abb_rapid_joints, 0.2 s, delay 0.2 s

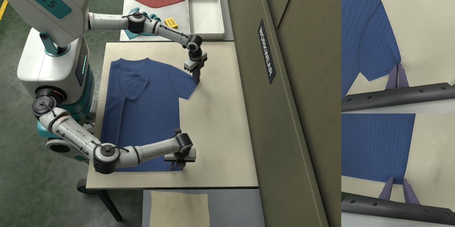R joints 91 42 -111 68 -79 76 -66, 540 -331 15, -8 0 -100, 100 0 -8, 33. L joints 79 15 -84 38 84 -76 -22, 657 172 16, 11 -11 -99, 70 71 0, 4. Torso joints 340. Base. Camera 509 -831 1310, 0 52 -85, 100 0 0
T_ROB_R: MoveAbsJ [91.3,41.7,-111.0,68.3,-79.4,75.8,-65.7], vmax, fine, tool0;
T_ROB_R: g_MoveTo 33.0;
T_ROB_L: MoveAbsJ [78.7,14.6,-83.7,38.0,84.0,-75.5,-22.0], vmax, fine, tool0;
T_ROB_L: g_MoveTo 4.4;
Set_torso [340.4];
Set_base [0.0,0.0,0.0];

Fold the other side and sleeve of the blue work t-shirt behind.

T_ROB_R: MoveAbsJ [91.1,42.3,-111.2,69.2,-79.5,75.7,-65.4], vmax, fine, tool0;
T_ROB_R: g_MoveTo 21.2;
T_ROB_L: MoveAbsJ [78.4,14.1,-83.7,37.2,84.1,-75.3,-22.4], vmax, fine, tool0;
T_ROB_L: g_MoveTo 5.9;
Set_base [-0.2,0.0,0.0];
